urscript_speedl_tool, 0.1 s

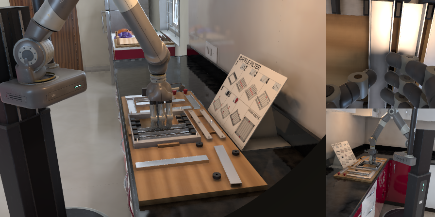R -27 530 1222, 1 100 0, 18 -1 -98, 11, tips 0 -18 176, 30 16 179, 0 16 178, -30 11 176. Base. Camera 586, -1 36 93, 100 3 0

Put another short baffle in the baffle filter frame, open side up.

speedl(in_tool([0.000, 0.000, 0.000, 0.00, 0.00, 0.00]), a=5)
rq_move(239)
set_thumb([0.000, -0.045, 0.010])
set_index([0.000, 0.035, 0.000])
set_middle([0.000, 0.030, 0.005])
set_ring([0.000, 0.031, 0.005])
set_base([0.000, 0.000, 0.00])
